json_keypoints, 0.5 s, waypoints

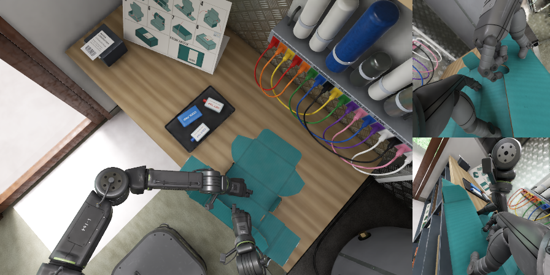R 522 0 30, 16 18 -97, 62 75 24, 30, tips 14 10 91, 13 67 91, 5 37 62, -8 34 56, -18 33 50. L 588 55 13, 3 -2 -100, -59 81 -3, 81, tips 15 8 102, 20 -89 104, 8 -88 105, -8 -34 55, -18 -33 51. Base. Camera 492 118 1059, 16 15 -98, 70 -72 0
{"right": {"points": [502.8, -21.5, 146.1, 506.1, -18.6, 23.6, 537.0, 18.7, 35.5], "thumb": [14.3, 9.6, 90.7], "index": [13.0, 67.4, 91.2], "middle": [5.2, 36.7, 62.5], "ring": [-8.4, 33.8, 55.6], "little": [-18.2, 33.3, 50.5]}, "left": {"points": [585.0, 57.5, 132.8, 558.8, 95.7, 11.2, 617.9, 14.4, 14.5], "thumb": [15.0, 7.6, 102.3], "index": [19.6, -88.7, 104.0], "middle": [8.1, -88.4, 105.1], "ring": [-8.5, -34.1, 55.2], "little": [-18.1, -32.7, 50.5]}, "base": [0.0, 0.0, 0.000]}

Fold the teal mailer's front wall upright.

{"right": {"points": [504.9, -23.4, 136.4, 508.6, -19.7, 14.0, 539.1, 17.3, 26.0], "thumb": [7.8, 10.4, 90.5], "index": [12.8, 68.0, 91.2], "middle": [5.0, 36.7, 62.9], "ring": [-7.7, 33.9, 55.7], "little": [-18.0, 33.3, 50.5]}, "left": {"points": [586.5, 55.2, 124.0, 557.7, 95.7, 4.1, 615.5, 15.1, 4.0], "thumb": [16.2, 6.6, 102.9], "index": [19.3, -89.6, 104.0], "middle": [5.6, -81.8, 107.7], "ring": [-8.5, -34.1, 55.1], "little": [-17.9, -32.7, 50.7]}, "base": [0.0, -0.1, 0.000]}
